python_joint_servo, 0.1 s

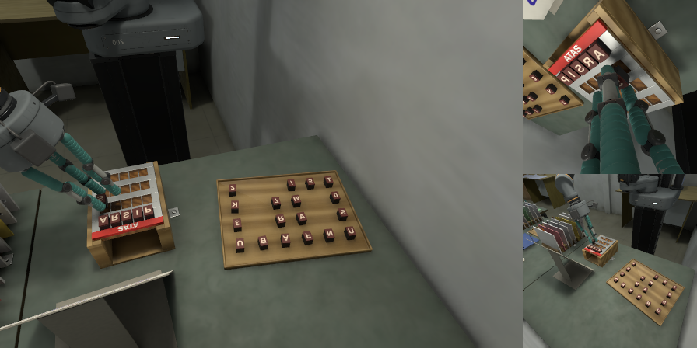R joints 28 -8 42 100 12 59 -56, 565 -91 122, 0 39 -92, -2 -92 -39, 26. Torso joints 764. Camera 1000 28 562, -65 27 -71, 34 94 5
arm.servo_j([0.486, -0.135, 0.726, 1.738, 0.218, 1.038, -0.970])
arm.gripper.move(0.026)
torso.move(0.764)

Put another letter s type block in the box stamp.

arm.servo_j([0.485, -0.134, 0.742, 1.736, 0.229, 1.023, -0.974])
arm.gripper.move(0.022)
